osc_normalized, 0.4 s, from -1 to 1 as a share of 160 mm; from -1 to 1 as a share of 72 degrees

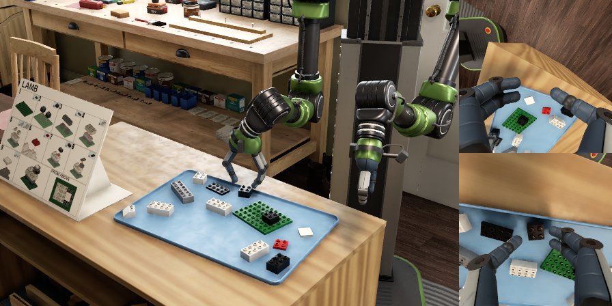R 380 -358 53, 0 0 -100, 17 99 0, 43, tips 0 -30 145, 12 29 147, -12 30 147. L 573 -50 134, 0 0 -100, 99 -12 0, 42, tips 0 30 130, 12 -29 131, -12 -29 131. Base. Camera 1806 -136 827, -89 -17 -43, -18 98 -1

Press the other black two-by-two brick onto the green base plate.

[-0.001, 0.000, -0.104, 0.000, 0.000, 0.000, 0.52, 0.000, 0.029, 0.000, 0.000, -0.029, 0.000, 0.000, -0.027, 0.000, 0.000, 0.000, 0.000, 0.000, 0.000, 0.000, 0.34, 0.000, 0.000, 0.000, 0.000, 0.000, 0.000, 0.000, 0.000, 0.000, 0.000, 0.000, 0.000]
